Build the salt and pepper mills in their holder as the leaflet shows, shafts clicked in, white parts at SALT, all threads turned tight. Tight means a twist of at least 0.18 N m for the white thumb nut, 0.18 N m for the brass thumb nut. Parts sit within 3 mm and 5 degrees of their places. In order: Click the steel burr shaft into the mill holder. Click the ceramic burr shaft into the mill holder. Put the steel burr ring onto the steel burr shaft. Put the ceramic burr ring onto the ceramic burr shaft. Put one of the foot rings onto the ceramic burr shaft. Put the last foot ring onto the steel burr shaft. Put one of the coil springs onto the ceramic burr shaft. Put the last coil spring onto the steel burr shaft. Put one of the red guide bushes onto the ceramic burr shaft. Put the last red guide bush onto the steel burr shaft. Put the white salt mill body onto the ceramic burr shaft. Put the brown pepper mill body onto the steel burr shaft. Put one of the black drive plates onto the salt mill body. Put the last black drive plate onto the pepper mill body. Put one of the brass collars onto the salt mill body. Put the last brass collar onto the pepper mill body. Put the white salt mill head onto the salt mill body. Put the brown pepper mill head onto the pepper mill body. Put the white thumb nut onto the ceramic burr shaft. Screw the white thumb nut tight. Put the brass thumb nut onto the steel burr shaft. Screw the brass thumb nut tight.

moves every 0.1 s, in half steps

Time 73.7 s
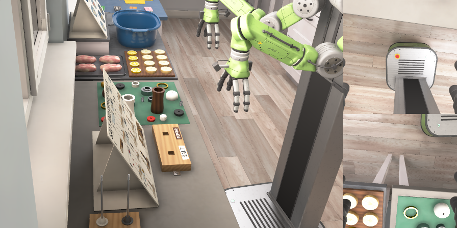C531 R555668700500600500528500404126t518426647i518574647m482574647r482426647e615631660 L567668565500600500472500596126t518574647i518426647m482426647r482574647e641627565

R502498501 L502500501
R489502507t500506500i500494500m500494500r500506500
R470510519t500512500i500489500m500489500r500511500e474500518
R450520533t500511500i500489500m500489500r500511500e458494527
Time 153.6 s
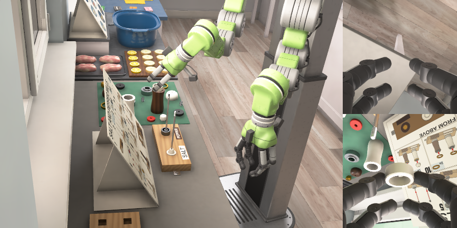C531 R500659566443580521466501406030t518477646i518523646m482511642r482488643e558639621 L572677481501600500560500420021t518518647i518482647m482482646r482518647e600640548

R552492408497462501500
R554496411498462499500
R555500414498464499500
R547510428498468499500
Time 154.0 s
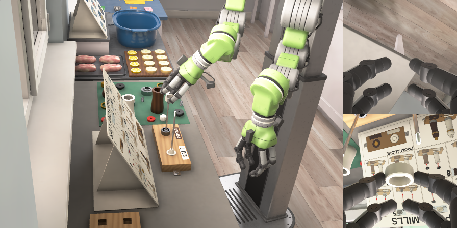C531 R511659546440580506491501400030t518477646i518523646m482511642r482488643e563638613 L572677481501600500560500420021t518518647i518482647m482482646r482518647e600640548

R533522450498478499500
R520524475498486499500
R506514494
R501504503t500507498i500489497m500502501r500498501
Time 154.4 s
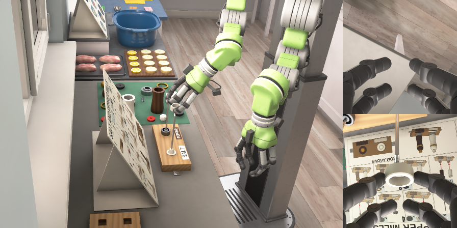C531 R514663540440580501499501400030t518477646i518523646m482511642r482488643e565639611 L572677481501600500560500420021t518518647i518482647m482482646r482518647e600640548

Rt500504499i500493498m500506502r500494502
Rt500503499i500494498m500507502r500493502
Rm500505502
Re503464514
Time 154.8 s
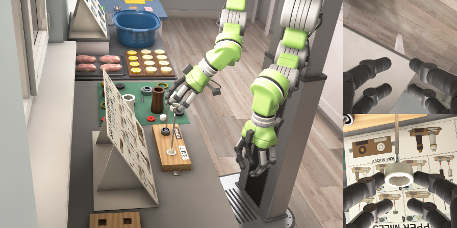C531 R514662540440580500500500400031t518476646i518523646m482517645r482482645e565640611 L572677481501600500560500420021t518518647i518482647m482482646r482518647e600640548

R502498505i500495499
hold
hold
hold
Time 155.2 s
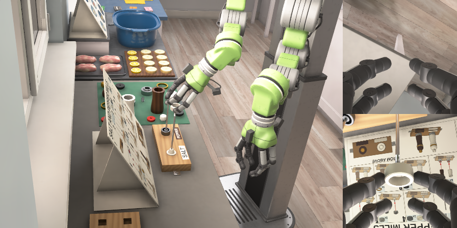C531 R515662540440580500500500400031t518476646i518523646m482518645r482482645e565640611 L572677481501600500560500420021t518518647i518482647m482482646r482518647e600640548

R501516504
R498538506
R498562506
R500578506
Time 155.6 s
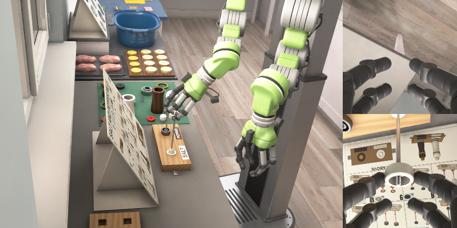C531 R514672541440580501499500400031t518476646i518523646m482518645r482482645e565643613 L572677481501600500560500420021t518518647i518482647m482482646r482518647e600640548

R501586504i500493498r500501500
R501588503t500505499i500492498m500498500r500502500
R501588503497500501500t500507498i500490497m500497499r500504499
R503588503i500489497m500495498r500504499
